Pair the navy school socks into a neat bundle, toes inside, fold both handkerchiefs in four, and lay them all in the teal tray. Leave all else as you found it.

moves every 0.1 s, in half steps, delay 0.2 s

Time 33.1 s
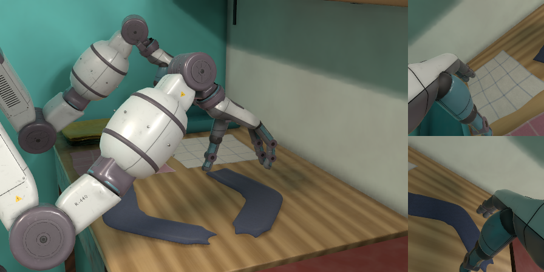C518 R518608533500600500596500527119t521486652i530630654m506630655e423621467 L475601646499600499404499472119t521514652i530370654m506370654e367622634

hold
R500502500 L500502500
R500504500e492494497 L500504500e491494497
Re485486495 Le485486493
R500502500e479476493 Le479476488
Re475470494 L498504499e473472487
R498506499e471464492 Le469466485
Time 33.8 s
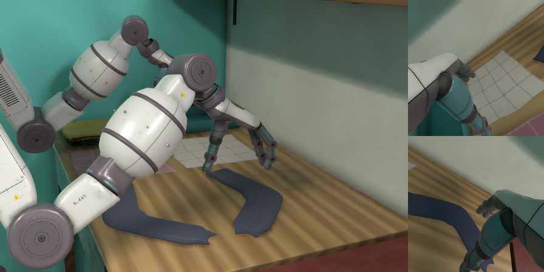C518 R518608533500600500596500527119t521486652i530630654m506630655e422620467 L475601646499600499404499472119t521514652i530370654m506370654e366621633

Re469458492 Le468462483
Re467456491 Le468458481
Re469454492 Le468458481
Re471456492 L500502500e470458483
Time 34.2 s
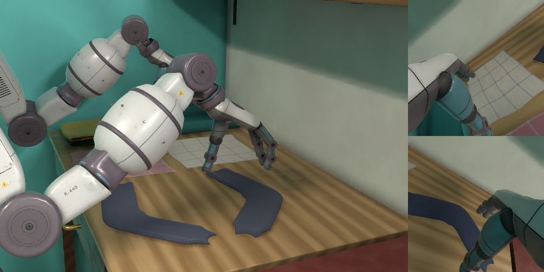C518 R518608533500600500596500527119t521486652i530630654m506630655e417613465 L475601646499600499404499472119t521514652i530370654m506370654e360614631

R498502499e474458495 Le475460485
R498498499e478464497 L500500500e479466487
R500498500e484470497 L500498500e484474490
R500498500e490480499 Le489482494
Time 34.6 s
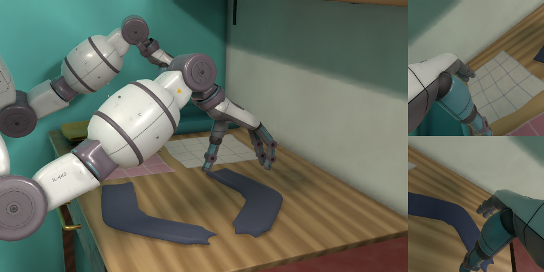C518 R518608533500600500596500527119t521486652i530630654m506630655e411604464 L475601646499600499404499472119t521514652i530370654m506370654e355606627

Re494490500
hold
hold
hold
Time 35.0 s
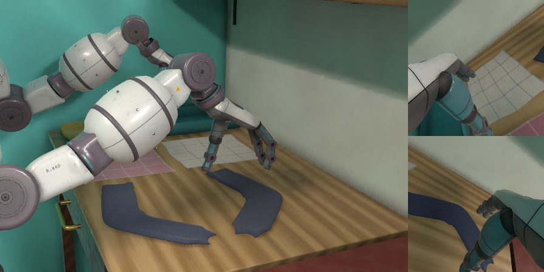C518 R518608533500600500596500527119t521486652i530630654m506630655e409600464 L475601645499600499404499472119t521514652i530370654m506370654e353602626

hold
hold
hold
B499495501
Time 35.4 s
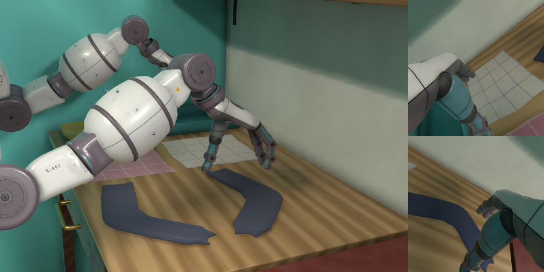C518 R518608533500600500596500527119t521486652i530630654m506630655e408600464 L475601646499600499404499472119t521514652i530370654m506370654e353602626

B498487503
B497478504
B496472505
B495468506
B495467507
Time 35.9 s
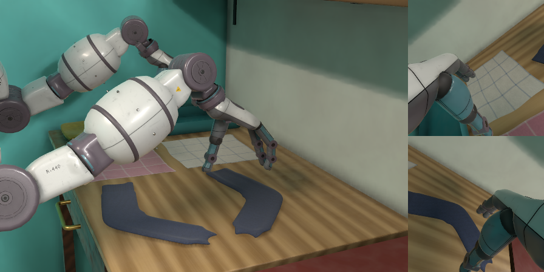C518 R518608531500600500596500528119t521486652i530630654m506630655e410600460 L474601643499600499404499472119t521514652i530370654m506370654e352602622

B495468507
B496473506
B497479504
B498488502
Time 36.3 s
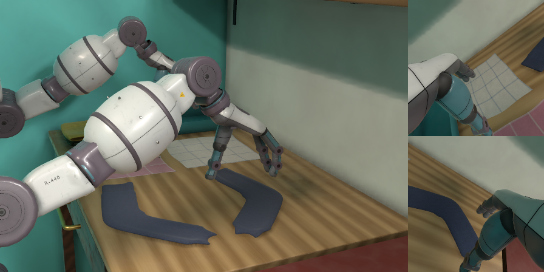C518 R520608520500600500596500529119t521486652i530630654m506630655e412600448 L474601631499600499405499470119t521514652i530370654m506370654e353602609

hold
hold
hold
hold
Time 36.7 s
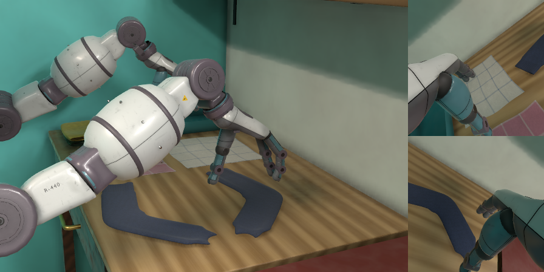C518 R521608515500600501595500530119t521486652i530630654m506630655e414600443 L475601626499600499405499469119t521514652i530370654m506370654e353602603

hold
hold
hold
hold
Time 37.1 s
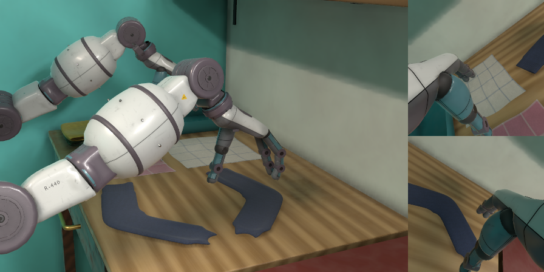C518 R521608516500600500595500530119t521486652i530630654m506630655e414600443 L474601627499600499405499469119t521514652i530370654m506370654e353602603

R506500513500486500500t500501500i500499500m500499500 L494506456500512500500t500499500i500501500m500501500
R513502523500470500500t500504501i500496501m500495500 L490510410500522500500t500496501i500504501m500505500
R518504529500462500500t500508501i500493501m500492500 L488514380500528500500t500493501i500507501m500508500
R518504529500462500500t500510501i500491501m500490500 L487510382500528500500t500490501i500509501m500510500
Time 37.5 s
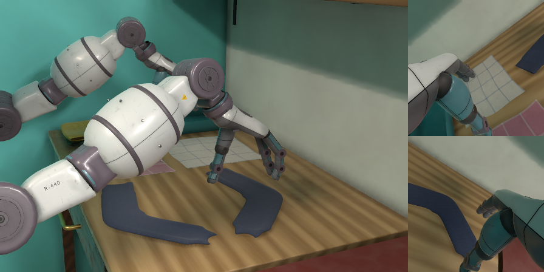C518 R521608517500600500594500533119t521487652i530629654m506630654e414599443 L474601625499600499404499471119t521513652i530371654m506370654e352602603

R519504532502462501500t500510500i500490500m500490500 L485514383500530500500t500489500i500510500m500510500
R518504534502462501500t500510500i500490500m500489500 L486512385498530499500t500490500i500510500m500511500
R518506534502460501500t500510500i500490500m500489500 L486514385497530501500t500490500i500510500m500511500
R517506531502460501500t500505500i500496500m500495500 L489512384497530501500t500494500i500502500m500502500e494510468
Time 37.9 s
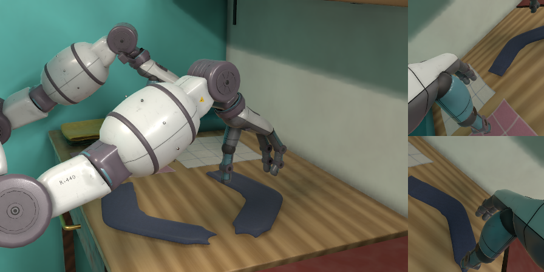C518 R525609523500600499583500556099t522498653i530618655m506619654e422595441 L471603601500600500400500490100t522502653i530382655m506382654e348605597

R518508529502462501500t500504500i500497500m500496500 L487514384500530500500t500483500i500509500m500505500e495510466
R517510531502462501500t500503500i500499500m500499500 L487516382498530499500t500499500i500501500m500503500
R518512529502462501500t500511500i500494500m500496500 L486516385498528499500t500497500i500501500m500502500
R517508531503462499500t500501500i500499500m500499500 L488514386498528499500t500506500m500501500e503500497
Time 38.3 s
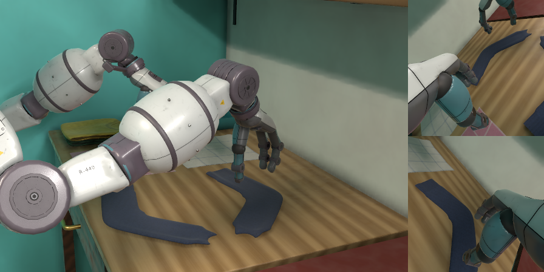C518 R528610529500600500565500576082t522507653i530609655m506609654e429590442 L469606578500600500401500511079t522489653i530391655m506390654e346607591

R518510529500462500500 L488516386497530501500e507494517
R516514529500462500500 L486520385499530502500e510496508
R518514529500462500500 L487522388498530499500
R514518528502462501500 L486524385498528499500
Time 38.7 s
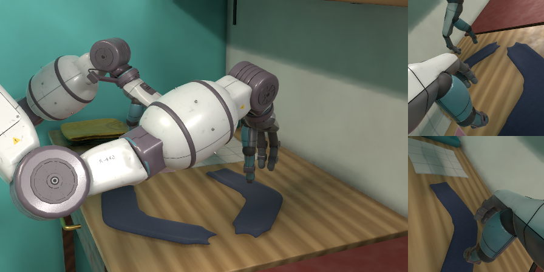C518 R531612535500600500542500591076t522511653i530607655m506607654e437585445 L466609555500600500405500531077t522490653i530392655m506393654e346607590

R514520526502462501500 L486524385498528499500e523496506
R513522523502462501500 L488528386497530501500e528492510
R514526522500462500500 L489538395497530501500e522496497
R510524520500466500500 L489540401497528501500e521498488
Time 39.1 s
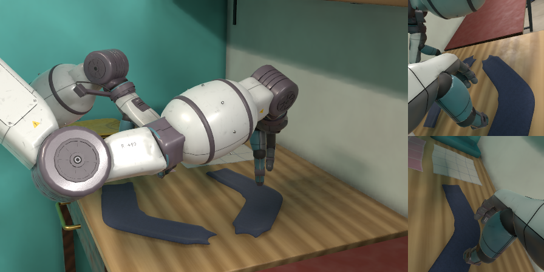C518 R534616541500600500517500599078t521509653i530607655m506607654e444579451 L463613532500600501413500549078t522491653i530392655m506393654e349608588

R504518512500478500500 L491528434498518499500e516498501
hold
hold
R500496500
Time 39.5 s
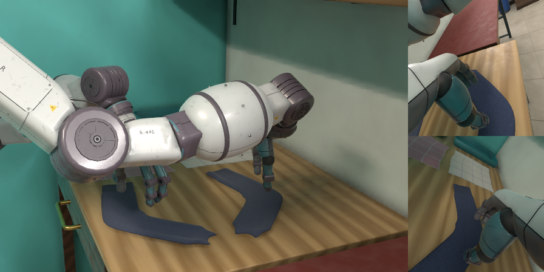C518 R536621545500600500494500600078t521509653i530607655m506607654e449574458 L461620513500600501423499564078t522491653i530392655m506393654e354607587

hold
hold
hold
R503502499 L502502501
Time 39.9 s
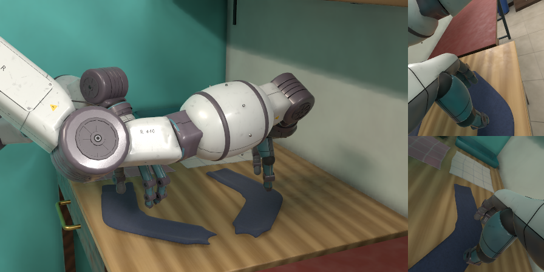C518 R536620545500600500494500600078t521509653i530607655m506607654e450574458 L461620513500600500423500564078t522491653i530392655m506393654e354607588

hold
hold
hold
hold
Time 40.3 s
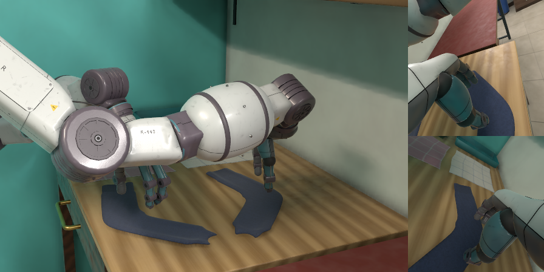C518 R537621544500600500494500600078t521509653i530607655m506607654e450574458 L461621513500600500423500564078t522491653i530392655m506393654e354607588

R500520500 L499520497
R499540502 L497540497
R497556501 L495556496
R499550502500502500500 L498550499
R500540500 L500540500
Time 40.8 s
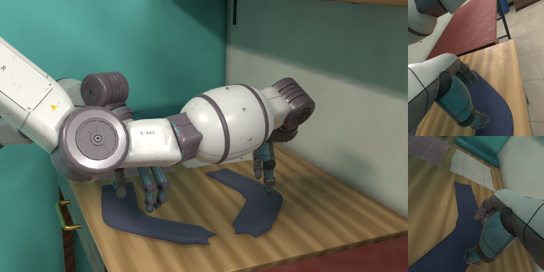C518 R537625545500600500494500600078t521509653i530607655m506607654e449574459 L461624513500600500423500564078t522491653i530392655m506393654e352607588

R500532500 L500530500
R500524500 L498524499
R500520500 L498520499
R499520497 L500514500500498500500
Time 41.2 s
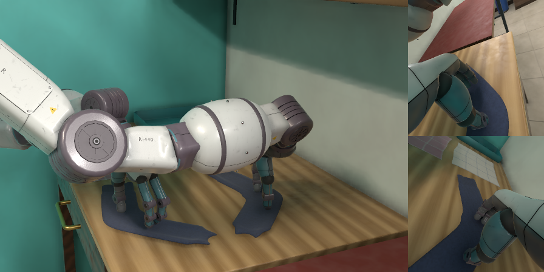C518 R537633545500600500495500600078t521509653i530607655m506607654e448575461 L461633513500600500423500564078t522491653i530392655m506393654e349608588

R499520497
Rm500501501 Lm500499500
Li500501499
Ri500500499m500502501
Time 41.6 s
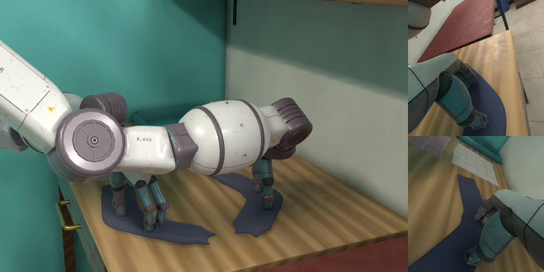C518 R537633545501600502494498600078t521509653i530607655m506606654e448575461 L460635512500600500423500563078t521491653i530393655m506393654e348608587

R501516498t500504500i500497500m500497501 Lt501497500i500502500m500504500
R500512500t500505500i500495500m500495501 L504506499t501495500i500505500m500505500
R500508500i500494500 L506506500i500506500
Rt500505500m500495500 Li500506500m500505500
Rt500505500i500495500m500495500 L504506501t500495500i500506500m500504500
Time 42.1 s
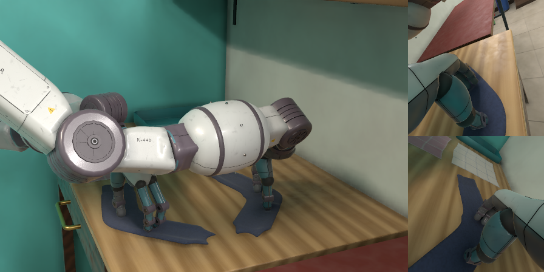C518 R537633546501600502495498600073t521511653i529605654m506604654e448576461 L460635512500600500423500563074t521490653i530396654m506396654e348608587

Rt500505500i500495500 Lt500495500m500504500
R501508498t500505500i500495500m500496500 Lt500495500i500505500m500504500
Rt500504500i500495500m500496500 Lt500495500i500505500m500504500
Rt500504500i500495500m500496500 Lt501495500i500505500m500504500
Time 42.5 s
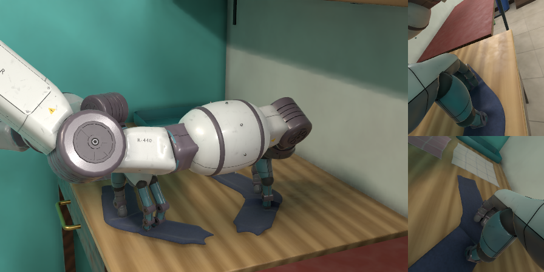C518 R537633546500600501495499600063t521516653i529600654m506600654e448576461 L461635512500600500423500563067t521488653i530401654m506401654e349608587

Rt500504500m500496500 Lt501495500i500504500m500504500
Rt500504500i500495500m500496500 Lt500495500i500504500m500504500
Rt500504500m500496501 Lt500495500i500504500m500504500
Rt500504500i501495500m500496501 Lt500495500i500504500m500504500
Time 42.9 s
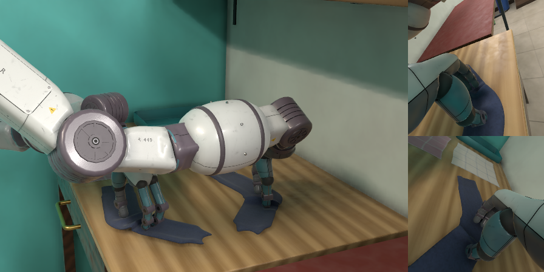C518 R537633546500600501495499600056t521520653i529597654m506596654e448576461 L461635512500600500423500563060t521485653i530405654m506405654e349608587

Rt500504500m500496500 Lt500495500i500504500m500504500
Rt500504500i500496500m500495500 Lt500495500i500504500m500504500
Rt500504500i500496500m500495500 Lt501495500i500504500m500504501
Rt500504500i500496500m500496500 Lt501494500i500504500m500504501
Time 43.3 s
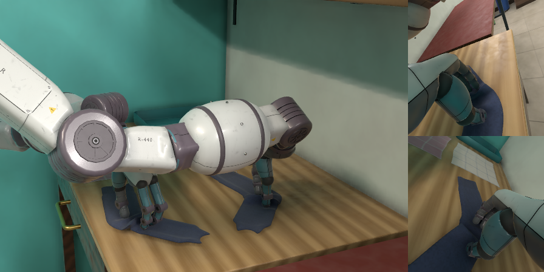C518 R537633546500600501495499600046t521524653i530592654m506590654e448576461 L461635512500600500423500563051t521481653i529410654m506411654e349608587

Rt500504500i500496500m500496500 Li500504500m500504500
Rt500504500i500496500m500496500 Lt500494500i500504500m500505500
Rt500504500i500496500m500496500 L500506500t500494500i500504500m500505500
Rt500504500i500496500m500496500 Lt500494500i500504500m500505500
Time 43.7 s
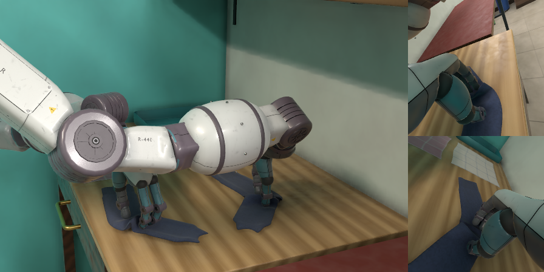C518 R537633546500600501495499600037t521529653i530588654m506585654e448576461 L461635512500600500423500563042t521477653i529415654m506416654e349608587

Rt500505500i500496500m500496500 Lt500494500i500504500m500505500
R501508496t500505500i500496500m500496500 L502506501t501494500i501504500m500505500
Rt500505500i500496500m500496500 Lt501494500i501504500m500505500
Rt500505500i500496500m500496500 Lt501493500i500504500m500505500
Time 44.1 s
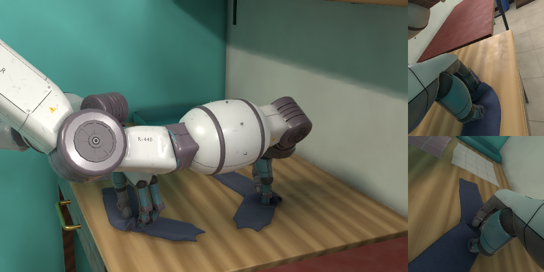C518 R537633546500600501495499600028t521534653i530584654m506580654e448576461 L461635512500600500423500563031t521472653i529419654m506422654e349608587

Rt500505500i500496500m500496500 Lt500493500i500504500m500505500
Rt500505500i500496500m500496500 Lt500493499i500504500m500505500
R499508497t500505499i500496500m500496500 Lt500493499i500504500m500505500
Rt500505499i500496500m500496500 Lt500494500i500504500m500505500
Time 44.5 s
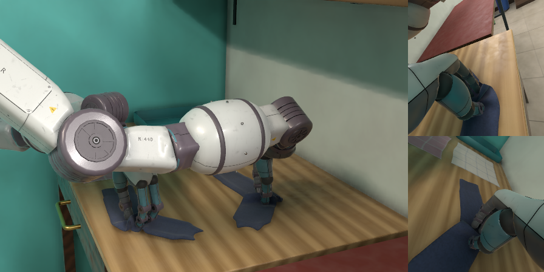C518 R537633546500600501495499600019t522538653i530580654m506576654e448575461 L461635512500600500423500563021t521467654i530424654m506428655e349608587

Rt500505500i500496500m500496500 Lt500495500i500504500m500505500
Ri500496500m500496500 Lt500495500i500504500m500505500
Rt500504500i500496500m500495500 Lt501494500i500504500m500505500
Rt500505500i500495500m500495500 Lt501494500i500504500m500505500
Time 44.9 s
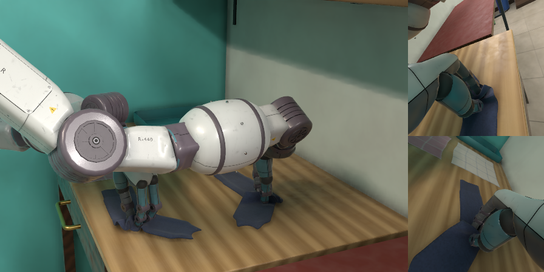C518 R537633546500600501495499600008t521544653i530575654m506571654e448575461 L461635512500600500423500563008t521460653i530430654m506434655e349608587

Rt500506500i500495500m500495500 Lt501493500i500505500
Rt500502500i500494500m500494500 Lt501498499i500505500
Ri500493499m500499499 Li500506499m500502499
Rt500502498i500492499 Lt501487496i500507497m500505497
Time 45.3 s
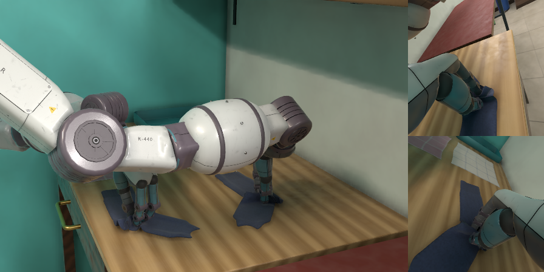C518 R537633546500600501495499600004t521545655i530571655m506567655e448575461 L461634512500600500423500563002t521457654i530433655m506438656e349608587

R501506496t500507498i500496499m500498499 L500502500t503472491i499514493m501509495
R501498496t502520494i500489496m501492498 L499494502t505460484i498521489m501513493
R501482496t504533488i499481491m501488495 L502480501t506459482i498523488m501514492
R501462498t505542481i499475487m501485492 L502460501t505460482
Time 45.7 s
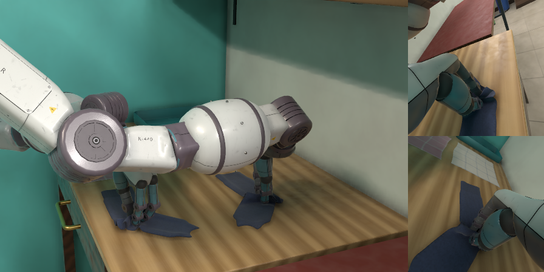C518 R537633546500600500495500600004t521543654i530567656m506567655e448575461 L461635512500600500423500563000t521457654i530436654m506438655e349608587

R496438499 L497436503
R487422495 L488418511
R481408494i500475488 L484402516
R480404491 L483398520t503461482
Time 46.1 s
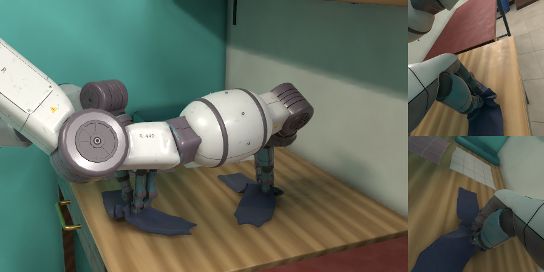C518 R537624545500600500495500600000t520546654i529567655m505565655e449575459 L461625513500600500423500563000t523454654i532435655m511439655e351607588

R482404492 L483398520
R482404492 L483398520m496513493
R485422493 L487418514
R493458496 L493456508e520494496
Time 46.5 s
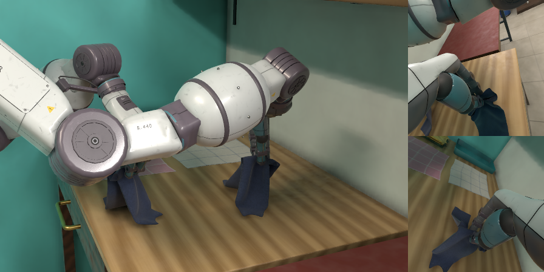C518 R533607544501600500495500600000t521546654i530567655m505565655e450574454 L458607516501600500423501563000t524455654i532435655m511439655e356605591

hold
hold
R499500502
hold
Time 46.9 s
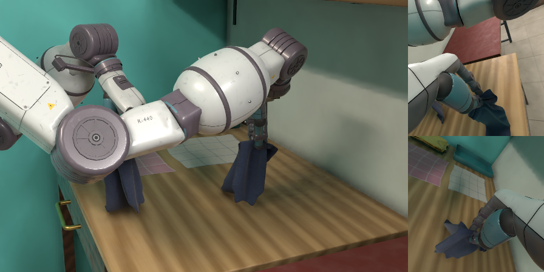C518 R531597543500600500495500600000t521546654i530567655m505565655e451572452 L456596518500600500423500563000t522454654i531435655m504442653e361604591

hold
hold
hold
hold
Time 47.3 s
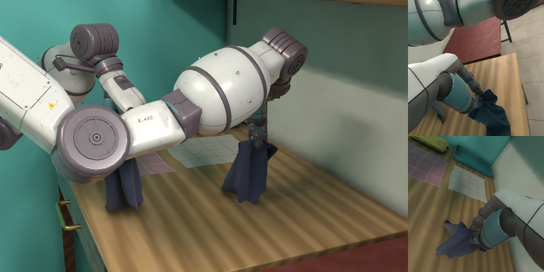C518 R531596543500600500495500600000t521546654i530567655m505565655e451572452 L456596518500600500423500563000t522454654i531435655m504442653e361604591

hold
hold
hold
hold
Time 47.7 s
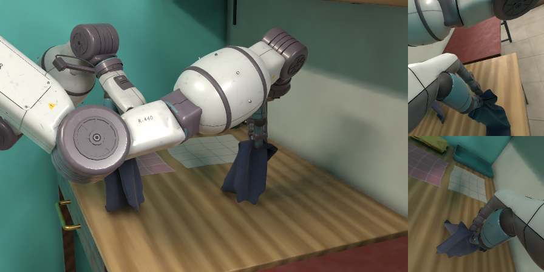C518 R531597543500600500495500600000t521546654i530567655m505565655e451572452 L456596518500600500423500563000t522454654i531435655m504442653e361604591

hold
hold
hold
hold
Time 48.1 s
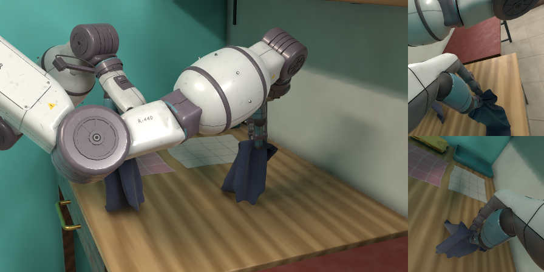C518 R531597543500600500495500600000t521546654i530567655m505565655e451572452 L456596518500600500423500563000t522454654i531435655m504442653e361604591

hold
hold
hold
hold
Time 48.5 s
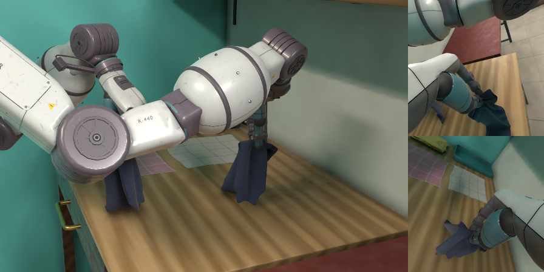C518 R531597543500600500495500600000t521546654i530567655m505565655e451572452 L456596518500600500423500563000t522454654i531435655m504442653e361604591

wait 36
L516520478500502500500e513496500
L531540458502504501500e533488509
L539556448501504503500e537488502
L540558450501504503500e536486506
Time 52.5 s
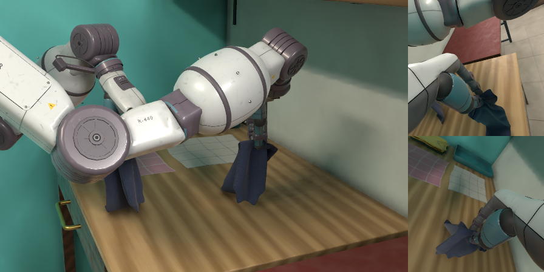C518 R531597543500600500495500600000t521546654i530567655m505565655e451572452 L457597517500600500423500564000t522454654i531435655m504442653e361604591

L538560450e534484505
L535562453500502500500e529488495
L535564453500502500500
L535564453500504500500
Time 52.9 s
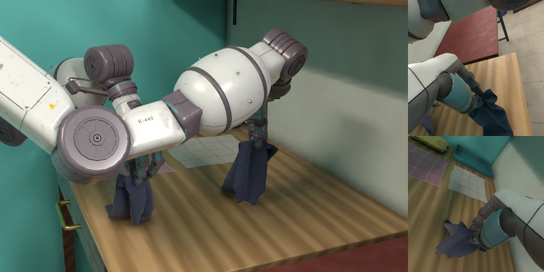C518 R531597543500600500495500600000t521546654i530567655m505565655e451572452 L464609507498600502425497566000t522454654i531435655m504442653e370601592

L538560452500504500500
L538560452502504501500
L539558448
L538550450500502500500i497524489
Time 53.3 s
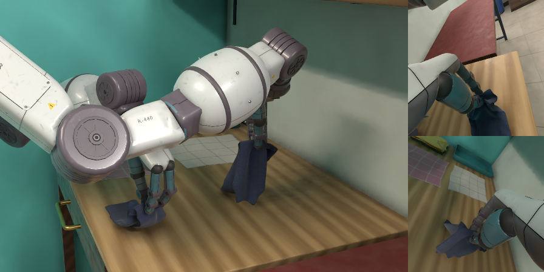C518 R531597543500600500495500600000t521546654i530567655m505565655e451572452 L471621497497600503426496567000t522454654i531435655m504442653e374600586

L525530464500502500500t502473489i498514493m502502497
L512512483t500496497i499496499m502486501
Lt499512500i499484500m501483501
L500498500t499516500i499483500m501480501
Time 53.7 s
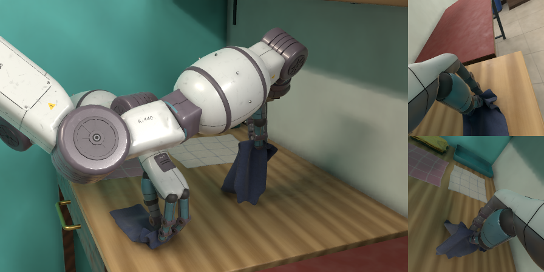C518 R531597543500600500495500600000t521546654i530567655m505565655e451572452 L478631488496600504427494569000t522454654i531434655m504441653e379600577

L501498498t499515501i499486500m501484500
Lt500506500i500495500m500492500
L503498497t500501500i500500501
Li500501500
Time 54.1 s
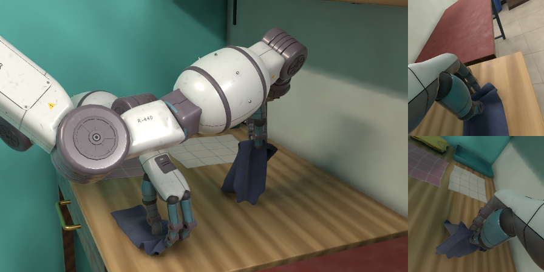C518 R531597543500600500495500600000t521546654i530567655m505565655e451572452 L478631487496600504428495569029t521467653i530417654m506419654e379600577

Li500501500
hold
hold
hold
hold
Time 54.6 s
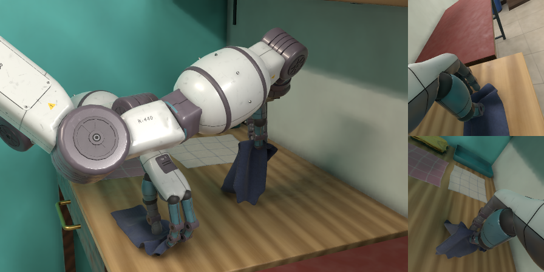C518 R531597543500600500495500600000t521546654i530567655m505565655e451572452 L479631487496600504428495569031t521468653i530417655m506416654e380600577

hold
L498500499
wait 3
L490462518500494506500t500502500i500498500m500498500
L478426539501490511500t500506500i500494500m500495500
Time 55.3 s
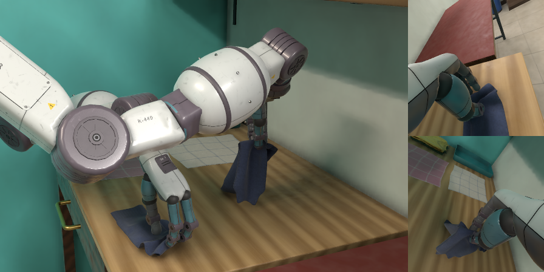C518 R531597543500600500495500600000t521546654i530567655m505565655e451572452 L479631487496600504428495569031t521468653i530417655m506416654e380600577

L470412564501486515500t500509500i500491500m500491500
L465432579501486517500t500510500i500490500m500490500e509482560
L466448594502486518500t500510500i500490500m500490500e509476585
L471458604503486516500e501476585
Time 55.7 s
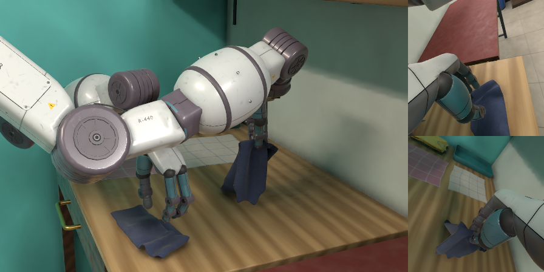C518 R531597543500600500495500600000t521546654i530567655m505565655e451572452 L474618495489599503424490564046t521475653i530409655m505409654e380599580

R502500501 L476470608502486518500
R494498498 L480478609502486518500
R458488486500492500500 L485482613503486516500
R419476477500486500500 L488486616504484514500
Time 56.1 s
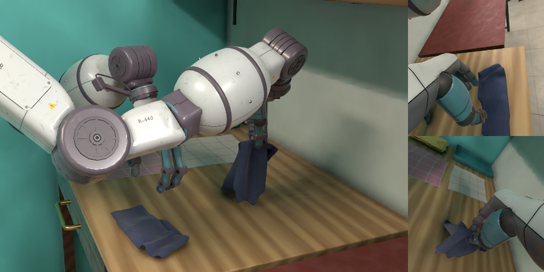C518 R531597543500600500495500600000t521546654i530567655m505565655e451572452 L469611513480598503420482557061t521483653i530401655m505401654e379595595

R395464473500482500500 L489488614504486508500
R389456477499480502500 L490490615503488499500
R389454484499480502500 L492492616501494490500
R390458488499480502500 L494494616499500485500
